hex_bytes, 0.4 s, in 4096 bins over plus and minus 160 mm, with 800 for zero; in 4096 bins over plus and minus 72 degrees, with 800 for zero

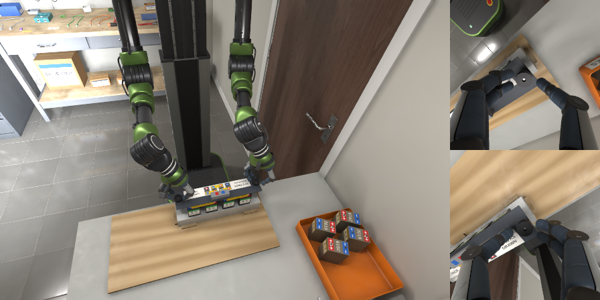R -139 729 449, -2 100 1, -97 -2 23, 37, tips 0 -28 145, 12 26 146, -12 26 146. L 156 729 531, -1 100 0, 88 1 -48, 37, tips 0 28 145, 12 -26 146, -12 -26 146. Base. Camera 901, 3 73 68, 100 -4 0

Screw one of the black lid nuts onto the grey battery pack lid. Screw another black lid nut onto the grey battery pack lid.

8327EC7F97FE80C292AE58008008008008008008008008007D380A7F67FC7F8289AF38008008008008008008007F4801800800800
